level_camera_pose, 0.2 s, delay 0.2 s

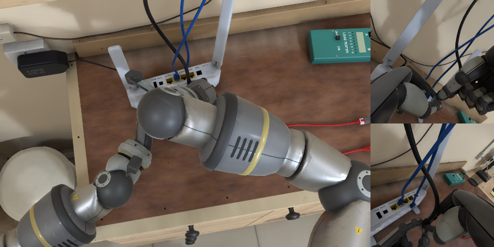R 5 783 280, -18 98 7, 80 11 59, 0, tips 13 30 103, 14 45 105, 6 38 53, -8 35 48, -18 34 43. L -4 801 279, 92 8 38, 38 -1 -93, 0, tips 13 -31 104, 13 -50 105, 6 -38 53, -9 -36 47, -18 -35 42. Camera 916, 0 96 29, 100 0 0
R501696320482598507580511559000t500500500i500500500m500500500r500500500l500500500 L499700320592508538538499407000t500500500i500500500m500500500r500500500l500500500

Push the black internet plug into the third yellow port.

Rt505527486i507471482r499501499l500501500 L499700320592508537538499407003t500502500i500499499
